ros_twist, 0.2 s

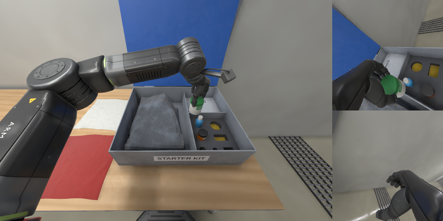R 399 -528 332, 24 -20 -95, 73 -61 31, 78, tips 15 0 124, 21 93 126, 4 93 125, -13 93 122, -27 92 108. L 499 -138 229, 0 1 -100, -78 62 0, 49, tips 15 -13 124, 21 -77 126, 4 -78 126, -12 -71 122, -27 -73 109. Base. Head 0 38. Camera 127 -3 524, 72 0 -69, 0 -100 0

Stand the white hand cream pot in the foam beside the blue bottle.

right_twist: {linear: {x: 0.000, y: 0.000, z: 0.000}, angular: {x: 0.00, y: 0.00, z: 0.00}}
right_gripper: {position: 0.078}
right_thumb: {thumb_x: 0.000, thumb_y: 0.000, thumb_z: 0.000}
right_index: {index_x: 0.000, index_y: 0.000, index_z: 0.000}
right_middle: {middle_x: 0.000, middle_y: 0.000, middle_z: 0.000}
right_ring: {ring_x: 0.000, ring_y: 0.000, ring_z: 0.000}
right_little: {little_x: 0.000, little_y: 0.000, little_z: 0.000}
left_twist: {linear: {x: -0.004, y: -0.198, z: -0.026}, angular: {x: 0.00, y: 0.02, z: -0.26}}
left_gripper: {position: 0.035}
left_thumb: {thumb_x: 0.000, thumb_y: 0.000, thumb_z: 0.000}
left_index: {index_x: 0.000, index_y: 0.000, index_z: 0.000}
left_middle: {middle_x: 0.000, middle_y: 0.000, middle_z: 0.000}
left_ring: {ring_x: 0.000, ring_y: 0.000, ring_z: 0.000}
left_little: {little_x: 0.000, little_y: 0.000, little_z: 0.000}
cmd_vel: {linear: {x: 0.000, y: 0.000}, angular: {z: 0.00}}
head: {pan: 0.00, tilt: 0.00}
